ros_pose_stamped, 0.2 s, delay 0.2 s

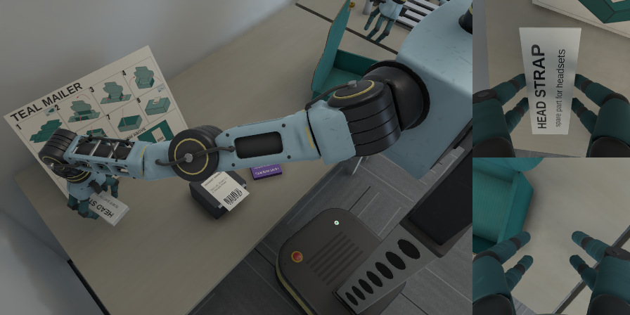R 465 -469 873, 17 26 -95, 69 -72 -7, 52, tips 19 -34 131, 19 34 131, -19 34 131, -19 -34 131. L 464 628 853, 0 0 -100, 32 -95 0, 51, tips 19 32 130, 19 -35 131, -19 -35 131, -19 32 131. Base. Camera -80 599 1619, 46 -35 -81, -62 -78 -1
right_pose: {position: {x: 0.4654, y: -0.4694, z: 0.8729}, orientation: {x: -0.920, y: -0.360, z: -0.127, w: 0.090}}
right_gripper: {position: 0.0517}
right_thumb: {thumb_x: 0.0187, thumb_y: -0.0340, thumb_z: 0.1310}
right_index: {index_x: 0.0186, index_y: 0.0340, index_z: 0.1310}
right_middle: {middle_x: -0.0186, middle_y: 0.0339, middle_z: 0.1308}
right_ring: {ring_x: -0.0186, ring_y: -0.0339, ring_z: 0.1308}
left_pose: {position: {x: 0.4644, y: 0.6281, z: 0.8532}, orientation: {x: 0.986, y: 0.164, z: -0.001, w: 0.001}}
left_gripper: {position: 0.0512}
left_thumb: {thumb_x: 0.0187, thumb_y: 0.0322, thumb_z: 0.1305}
left_index: {index_x: 0.0186, index_y: -0.0351, index_z: 0.1309}
left_middle: {middle_x: -0.0186, middle_y: -0.0350, middle_z: 0.1309}
left_ring: {ring_x: -0.0186, ring_y: 0.0324, ring_z: 0.1307}
base: {forward: 0.0000, left: 0.0000, turn_left: 0.000}

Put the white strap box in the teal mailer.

right_pose: {position: {x: 0.4653, y: -0.4694, z: 0.8734}, orientation: {x: -0.920, y: -0.360, z: -0.128, w: 0.090}}
right_gripper: {position: 0.0523}
right_index: {index_x: 0.0186, index_y: 0.0343, index_z: 0.1310}
right_middle: {middle_x: -0.0186, middle_y: 0.0340, middle_z: 0.1309}
right_ring: {ring_x: -0.0186, ring_y: -0.0340, ring_z: 0.1308}
left_pose: {position: {x: 0.4566, y: 0.6255, z: 0.8690}, orientation: {x: 0.986, y: 0.169, z: 0.004, w: 0.002}}
left_gripper: {position: 0.0365}
left_thumb: {thumb_x: 0.0187, thumb_y: 0.0182, thumb_z: 0.1275}
left_index: {index_x: 0.0186, index_y: -0.0121, index_z: 0.1259}
left_middle: {middle_x: -0.0186, middle_y: -0.0109, middle_z: 0.1259}
left_ring: {ring_x: -0.0186, ring_y: 0.0093, ring_z: 0.1247}
base: {forward: 0.0000, left: 0.0001, turn_left: 0.000}
